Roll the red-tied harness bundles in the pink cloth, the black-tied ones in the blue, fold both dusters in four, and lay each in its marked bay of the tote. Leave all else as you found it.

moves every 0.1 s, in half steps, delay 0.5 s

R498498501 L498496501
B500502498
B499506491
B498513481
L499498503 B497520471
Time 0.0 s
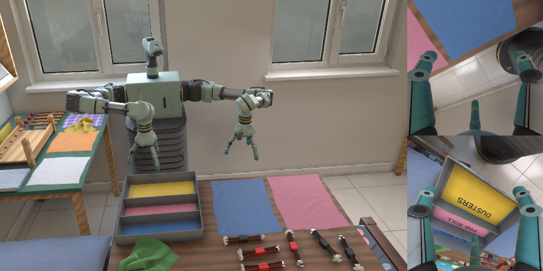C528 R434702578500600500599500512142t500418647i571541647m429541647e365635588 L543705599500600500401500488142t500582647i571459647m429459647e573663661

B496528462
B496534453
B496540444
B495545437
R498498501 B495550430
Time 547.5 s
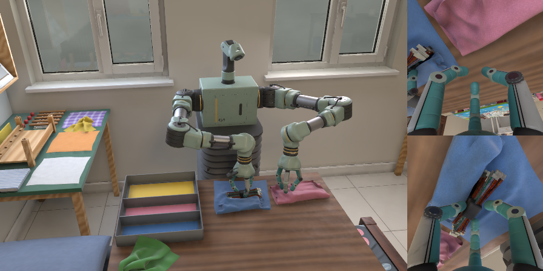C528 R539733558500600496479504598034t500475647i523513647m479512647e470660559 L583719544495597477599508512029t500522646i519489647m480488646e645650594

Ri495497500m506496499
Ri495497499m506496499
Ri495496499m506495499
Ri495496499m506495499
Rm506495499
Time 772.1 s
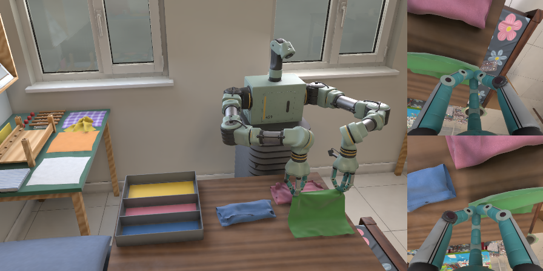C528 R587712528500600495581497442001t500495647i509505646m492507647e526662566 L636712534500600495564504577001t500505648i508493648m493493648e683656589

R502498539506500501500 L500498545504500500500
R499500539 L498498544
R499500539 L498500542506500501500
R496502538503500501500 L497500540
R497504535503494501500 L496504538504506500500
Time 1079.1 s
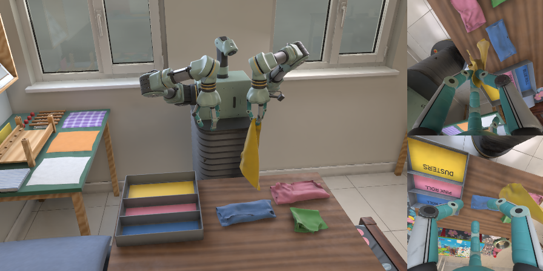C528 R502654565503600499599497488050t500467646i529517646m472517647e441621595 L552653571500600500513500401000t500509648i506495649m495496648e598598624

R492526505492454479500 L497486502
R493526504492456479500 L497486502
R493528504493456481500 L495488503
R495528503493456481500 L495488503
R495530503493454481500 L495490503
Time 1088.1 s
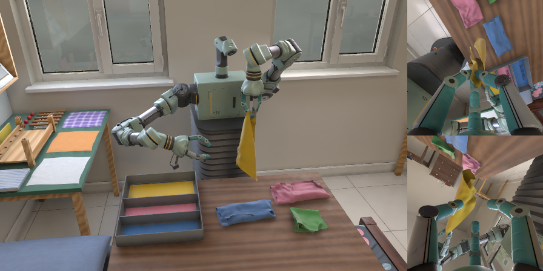C528 R498688569593536511488500599050t500467646i529517646m472517647e402687615 L546645571500600500513500401000t500509648i506495649m495496648e590596625

hold
hold
hold
hold
hold
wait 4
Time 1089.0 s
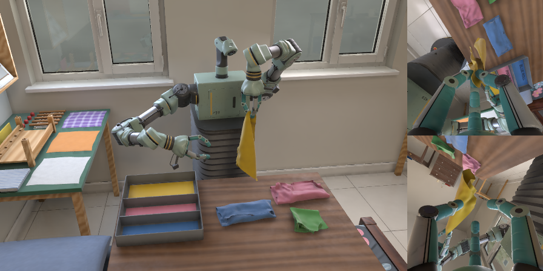C528 R498688569593536511488500599050t500467646i529517646m472517647e402687615 L546645571500600500513500401000t500509648i506495649m495496648e590596625

hold
hold
hold
hold
hold
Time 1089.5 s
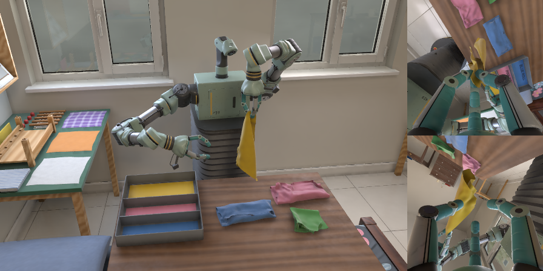C528 R498688569593536511488500599050t500467646i529517646m472517647e402687615 L546645571500600500513500401000t500509648i506495649m495496648e590596625

hold
hold
hold
hold
hold
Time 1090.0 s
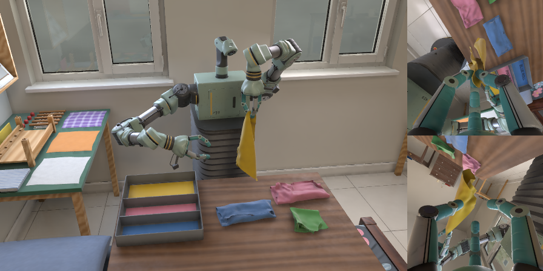C528 R498688569593536511488500599050t500467646i529517646m472517647e402687615 L546645571500600500513500401000t500509648i506495649m495496648e590596625

hold
hold
hold
hold
hold
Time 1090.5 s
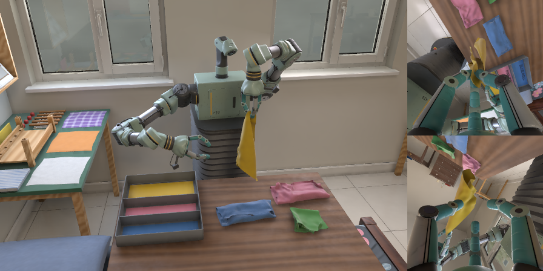C528 R498688569593536511488500599050t500467646i529517646m472517647e402687615 L546645571500600500513500401000t500509648i506495649m495496648e590596625

hold
hold
hold
hold
hold
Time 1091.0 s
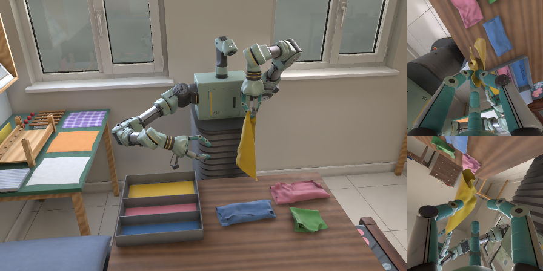C528 R498688569593536511488500599050t500467646i529517646m472517647e402687615 L546645571500600500513500401000t500509648i506495649m495496648e590596625

hold
hold
hold
hold
hold
hold
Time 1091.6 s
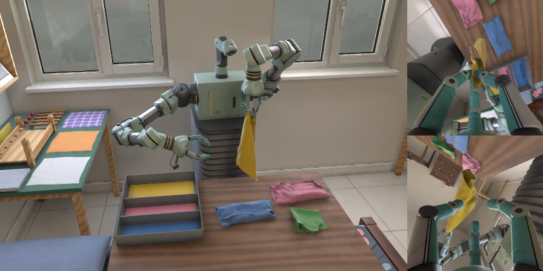C528 R498688569593536511488500599050t500467646i529517646m472517647e402687615 L546645571500600500513500401000t500509648i506495649m495496648e590596625

hold
hold
hold
hold
hold
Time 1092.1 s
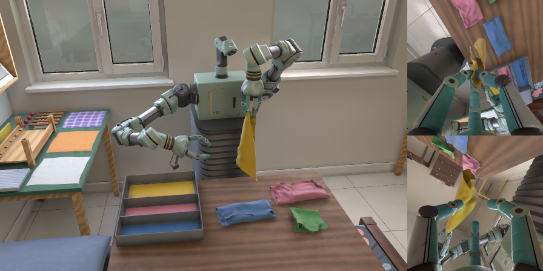C528 R498688569593536511488500599050t500467646i529517646m472517647e402687615 L546645571500600500513500401000t500509648i506495649m495496648e590596625

hold
hold
hold
hold
hold
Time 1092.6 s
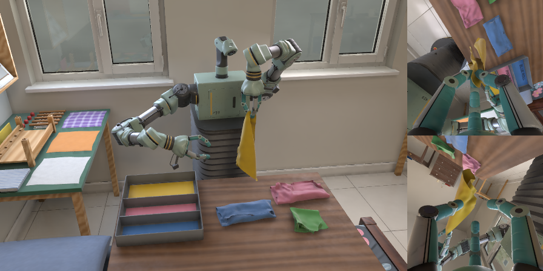C528 R498688569593536511488500599050t500467646i529517646m472517647e402687615 L546645571500600500513500401000t500509648i506495649m495496648e590596625

hold
hold
hold
hold
hold
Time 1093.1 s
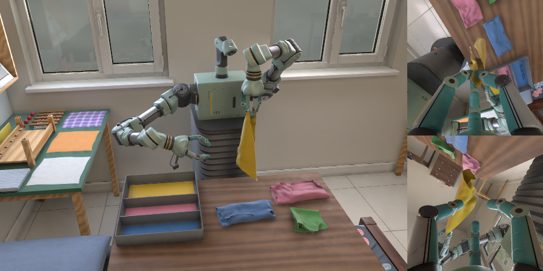C528 R498688569593536511488500599050t500467646i529517646m472517647e402687615 L546645571500600500513500401000t500509648i506495649m495496648e590596625

hold
hold
hold
hold
hold
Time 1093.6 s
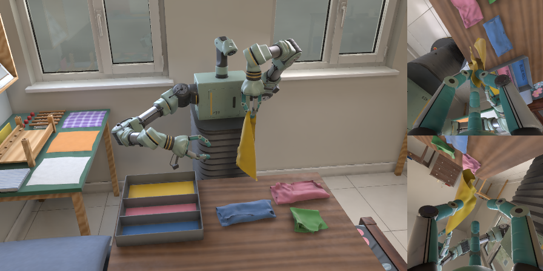C528 R498688569593536511488500599050t500467646i529517646m472517647e402687615 L546645571500600500513500401000t500509648i506495649m495496648e590596625

hold
hold
hold
hold
hold
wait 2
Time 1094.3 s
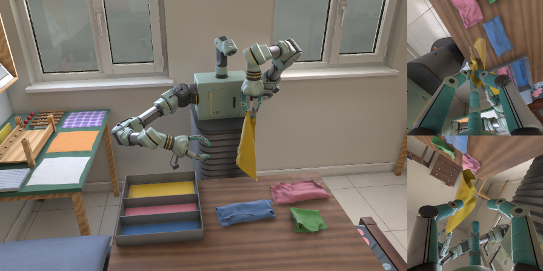C528 R498688569593536511488500599050t500467646i529517646m472517647e402687615 L546645571500600500513500401000t500509648i506495649m495496648e590596625

hold
hold
hold
hold
hold
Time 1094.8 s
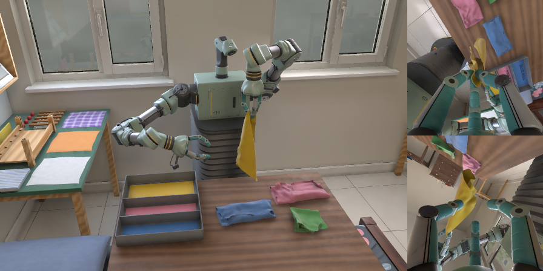C528 R498688569593536511488500599050t500467646i529517646m472517647e402687615 L546645571500600500513500401000t500509648i506495649m495496648e590596625

hold
hold
hold
hold
hold
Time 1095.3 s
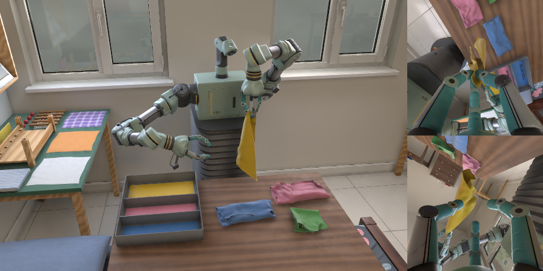C528 R498688569593536511488500599050t500467646i529517646m472517647e402687615 L546645571500600500513500401000t500509648i506495649m495496648e590596625

hold
hold
hold
hold
hold
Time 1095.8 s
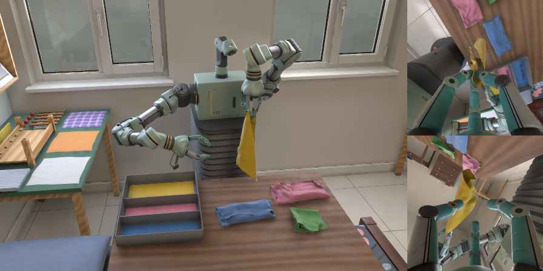C528 R498688569593536511488500599050t500467646i529517646m472517647e402687615 L546645571500600500513500401000t500509648i506495649m495496648e590596625

hold
hold
hold
hold
hold
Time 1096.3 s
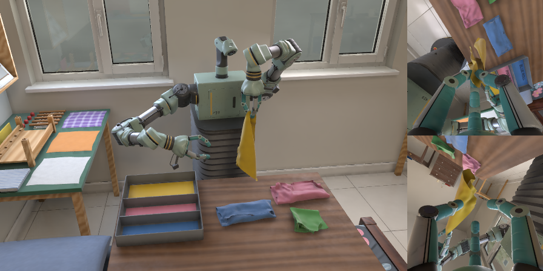C528 R498688569593536511488500599050t500467646i529517646m472517647e402687615 L546645571500600500513500401000t500509648i506495649m495496648e590596625

hold
hold
hold
hold
hold
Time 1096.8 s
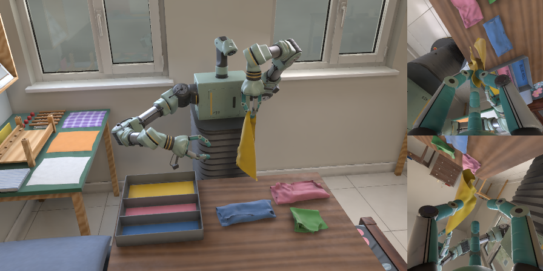C528 R498688569593536511488500599050t500467646i529517646m472517647e402687615 L546645571500600500513500401000t500509648i506495649m495496648e590596625

hold
hold
hold
hold
hold
